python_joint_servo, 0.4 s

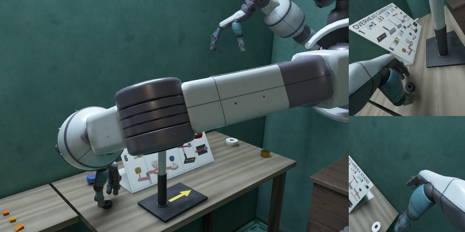R joints 81 72 -26 124 -106 96 -139, 592 -382 467, 0 0 -100, 100 0 0, 119, tips 21 -14 152, 34 130 154, 9 130 155. L joints 107 60 -109 87 127 -46 -71, 701 339 46, -1 0 -100, -25 97 0, 58, tips 21 -19 153, 34 -97 155, 9 -97 154. Torso joints 476. Camera 33 1043 627, 48 -82 -31, -86 -51 1
right.servo_j([1.419, 1.263, -0.445, 2.169, -1.843, 1.678, -2.435])
right.gripper.move(0.119)
right.move_thumb(0.021, -0.014, 0.152)
right.move_index(0.034, 0.130, 0.154)
right.move_middle(0.009, 0.130, 0.155)
left.servo_j([1.861, 1.051, -1.906, 1.516, 2.212, -0.795, -1.233])
left.gripper.move(0.058)
left.move_thumb(0.021, -0.019, 0.153)
left.move_index(0.034, -0.097, 0.155)
left.move_middle(0.009, -0.097, 0.154)
torso.move(0.476)

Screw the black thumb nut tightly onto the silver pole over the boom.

right.servo_j([1.421, 1.263, -0.444, 2.169, -1.842, 1.680, -2.435])
right.move_middle(0.008, 0.130, 0.155)
left.servo_j([1.837, 1.032, -1.921, 1.491, 2.234, -0.766, -1.269])
left.move_thumb(0.022, -0.019, 0.153)
